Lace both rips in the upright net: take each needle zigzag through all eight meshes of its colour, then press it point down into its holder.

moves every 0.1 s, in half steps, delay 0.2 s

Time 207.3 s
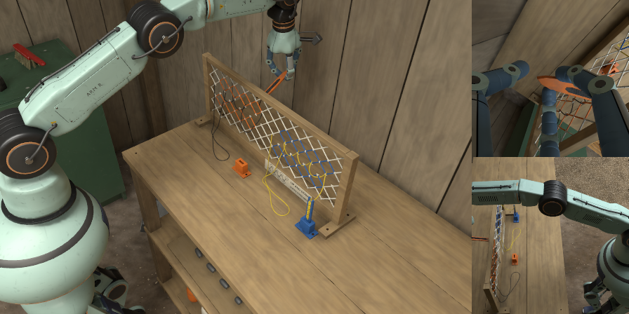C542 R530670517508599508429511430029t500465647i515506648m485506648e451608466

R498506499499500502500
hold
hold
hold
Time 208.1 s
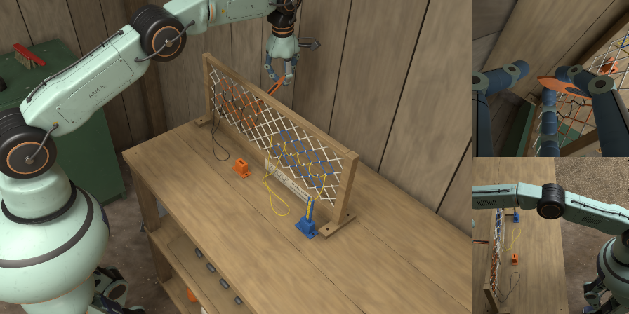C542 R529673517506600505429508430029t500465647i515506648m485506648e452611467

hold
R490510493498500503500
R483520486494500506500
R481524482493500507500
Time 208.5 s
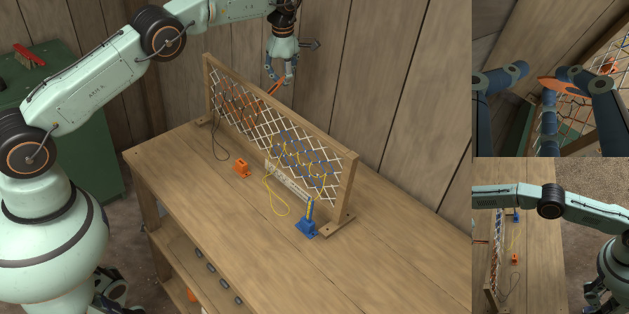C542 R530673517506600505429508430029t500465647i515506648m485506648e452611467

R479526481491500511500
R480526480488500511500
R479526481488500511500
R476526482489500512500
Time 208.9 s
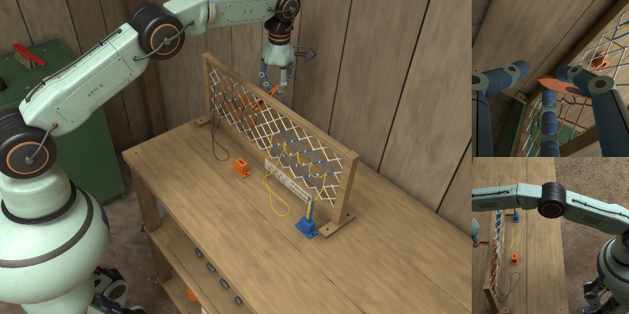C542 R525679513499600499429498430029t500465647i515506648m485506648e452609467

R481524482491500511500
R486522486493500507500
R489520491495500504500
R495514497
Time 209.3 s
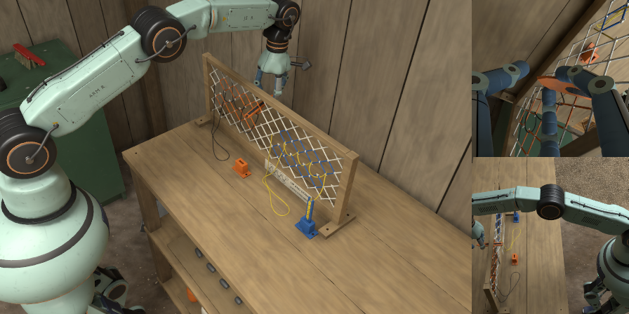C542 R520684508491599491429488430029t500465647i515506648m485506648e452611468

R498508499
hold
hold
R500500500
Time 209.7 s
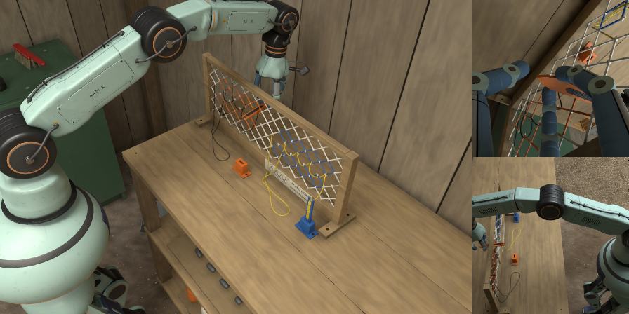C542 R519687507490599490430486430029t500465647i515506648m485506648e452612468

hold
hold
hold
Ri504502500m496502500
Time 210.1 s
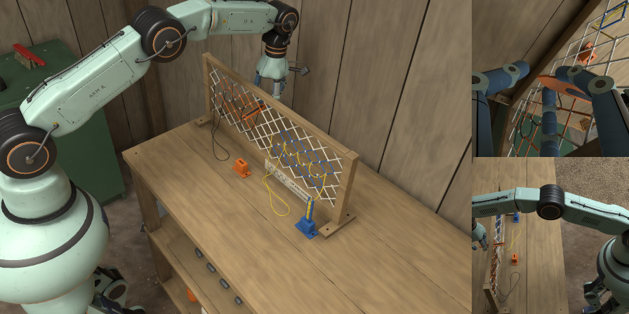C542 R519687507490599490430486430029t500465647i515506648m485506648e452611468

hold
hold
Ri504503500m496503500
Ri503503499m496503499
Ri502503499m497504499
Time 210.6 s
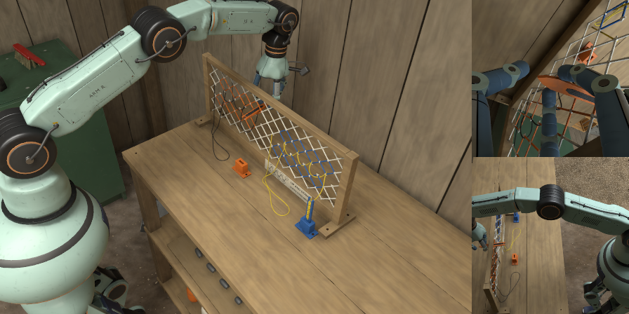C542 R519687507490599490430486430034t500465647i518508648m482508648e452611468

hold
Rm499502499
Ri500501500
hold
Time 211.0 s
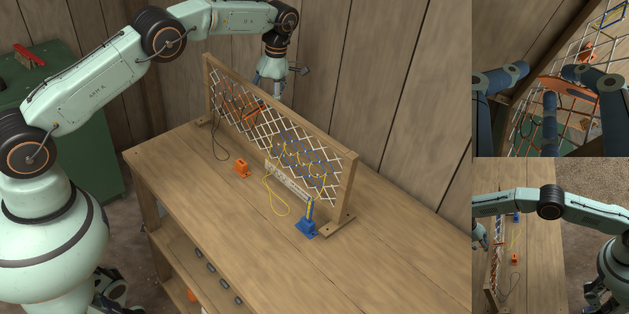C542 R519687507490599490430486430040t500465647i521511647m479512647e452611468

hold
R505468503505498496500
R510434507509490494500
R506414502512470489500
R499416494515446488500
R488424482510422492500
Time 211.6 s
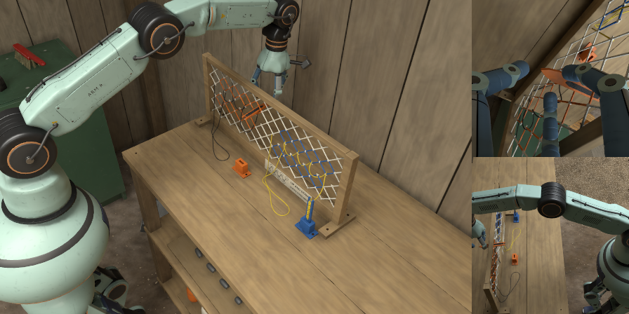C542 R520680508493599493432490428040t500464647i521512647m479512647e451608467

R480440472505404496500
R469462467501394498500
R457480464497392498500
R446492459494392498500
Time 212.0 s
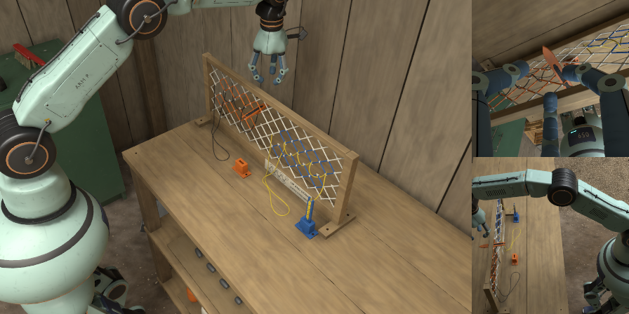C542 R518664505500600500480500402040t500464647i521512647m479512647e444593461

R441498459496392499500
R444508458497392498500
R450518460495394497500
R458536462496394495500
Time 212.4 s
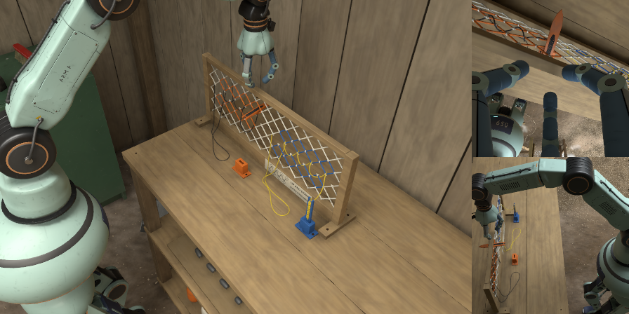C542 R507661496502600499559498419040t500464647i521512647m479512647e433579454

R464552467497392493500
R471556468498398489500
R474556471498404484500
R477546477500426474500
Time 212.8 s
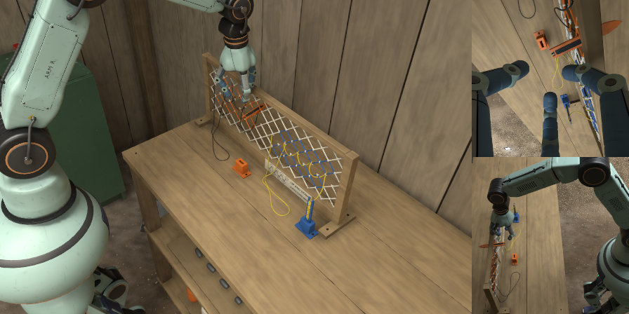C542 R498669488507600500599493488040t500464647i521512647m479512647e424571448

R481536482505448460500
R484526487511466454500
R487522491515474452500
R489520491519480453500
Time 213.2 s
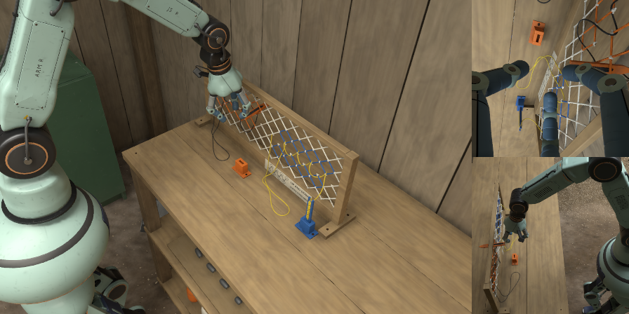C542 R493679483525596510586473543040t500464647i521512647m479512647e417566443

R489520491522480457500
R493522493522482459500
R498522496525482462500
R506518502530484462500
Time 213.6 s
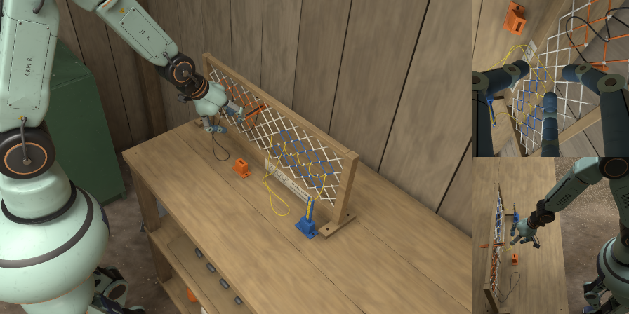C542 R491684481552580529563441551040t500464647i521512647m479512647e412563440

R513514509533486464500
R517516511535488466500
R518516509538488465500
R518516509543490464500
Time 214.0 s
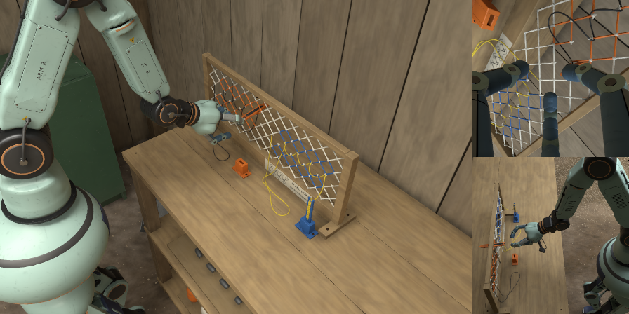C542 R491687482565558548540419543040t500464647i521512647m479512647e425570442

R518516509545490465500
R514514507538492472500
R511510505526496479500
R505506503515498488500
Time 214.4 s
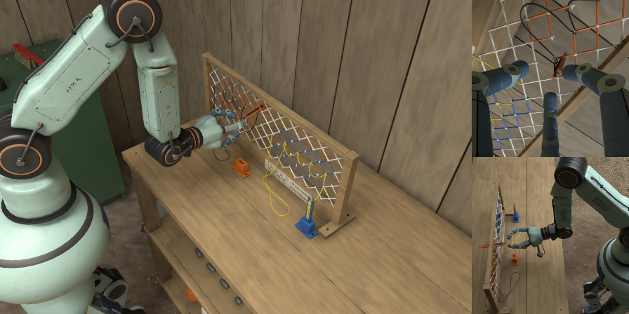C542 R495690485571519568512402515040t500464647i521512647m479512647e449590445

hold
hold
hold
R513502513500504500500
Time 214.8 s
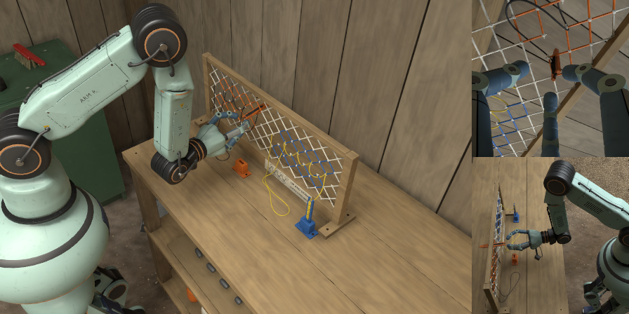C542 R497690486571504571503400502040t500464647i521512647m479512647e457601446

R521502526500506500500
R523502530500504500500
R522500524
R519500515500502500500
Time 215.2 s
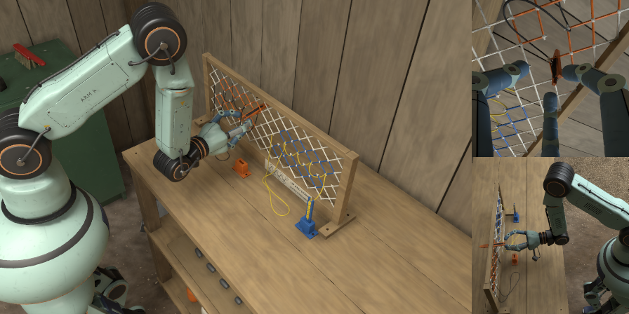C542 R499691489572504569503400502040t500464647i521512647m479512647e456601449

R514500512
hold
hold
hold
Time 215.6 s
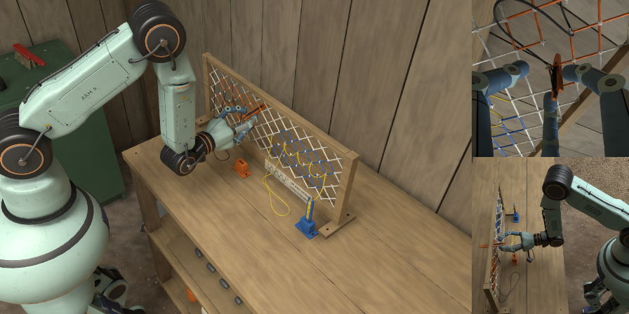C542 R503691492573503568502400502040t500464647i521512647m479512647e455602451

Ri496498501m504498501
hold
Ri496498501m504498501
Ri495497500m504497501
Ri494496499m505497500
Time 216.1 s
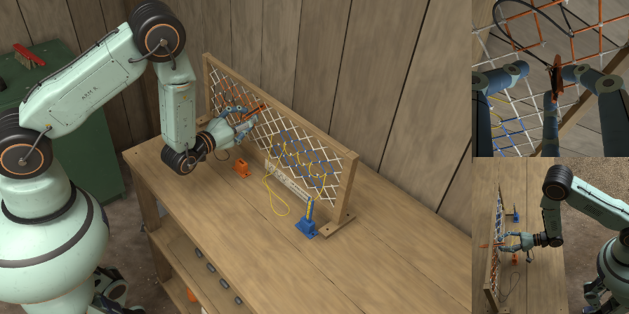C542 R503691493573503568503400502037t500464647i519511648m481511647e455602452

Ri493496498m506497499
Ri492496497m507496498
Ri492497497m508497497
hold
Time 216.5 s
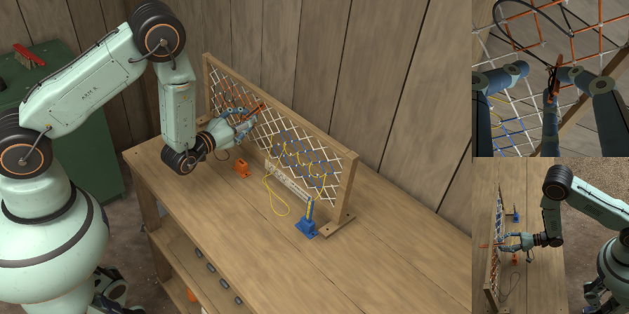C542 R503691493573503568503400502031t500464647i515508648m484509648e455602452

Ri493499498
hold
Rm507499498
R499500497
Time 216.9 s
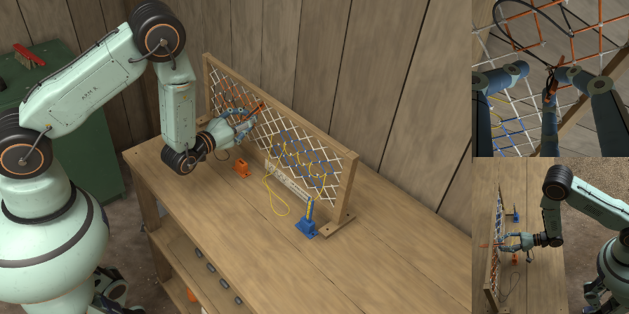C542 R503691493573503568503400502029t500465647i514506648m484507648e455602452

R485498483500498500500
R470494466
R460490452500496500500
R456492447497494501500
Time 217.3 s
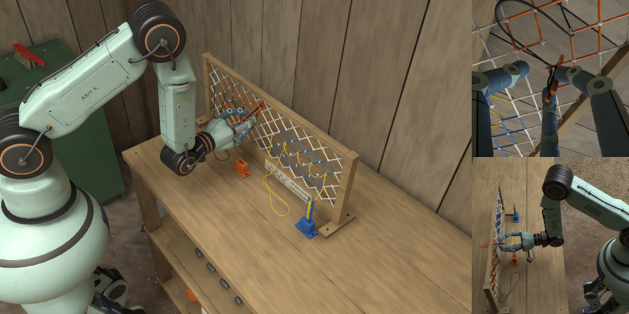C542 R502691491573504569503400502029t500465647i514506648m484507649e455601450

R462492453489494505500
R473492465477496509500
R485494483463500516500
R496496495451504523500
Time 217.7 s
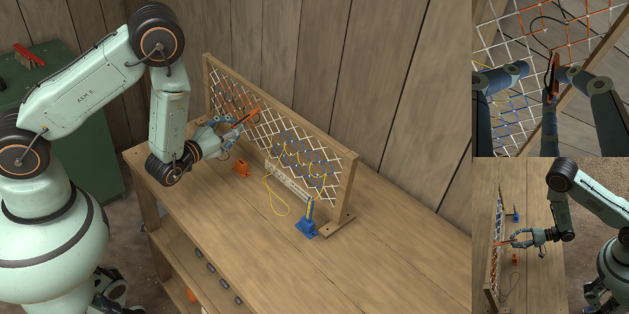C542 R494689482571506570504400504029t500465647i514506648m484507649e456598441

R502498501449506526500
R502498501451506527500
R505498503455506528500
R507500504457508529500
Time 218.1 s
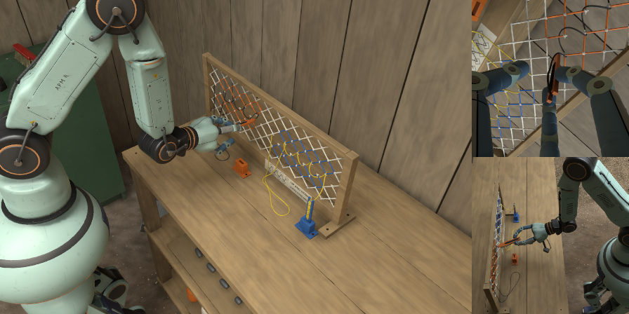C542 R491689478568535564516407533029t500465647i514506648m484507649e438578440

R510500507459512533500
R511502509462514535500
R512504508465514539500
R511506509467516543500
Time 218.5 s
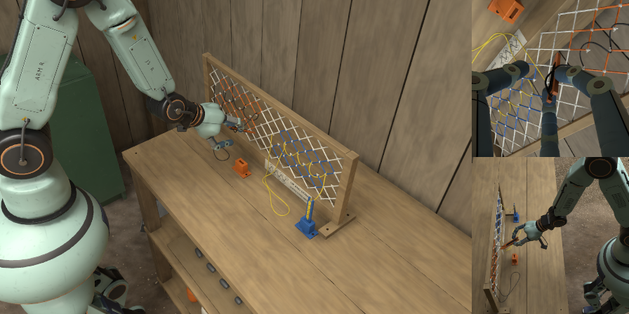C542 R493690478559570540539432562029t500464647i514506648m484507649e421567441

R513510509470518545500
R514514507472520549500
R516518508475520556500
R516518508478520555500
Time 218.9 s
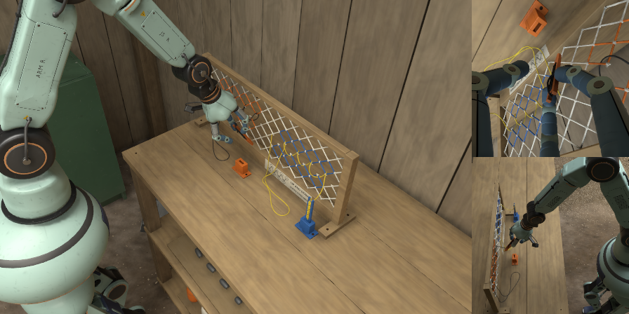C542 R495692480537592514563464569029t500464647i514506648m484507649e421568445

R513514506483516544500
R507508504489510531500
R502504501494506516500
hold
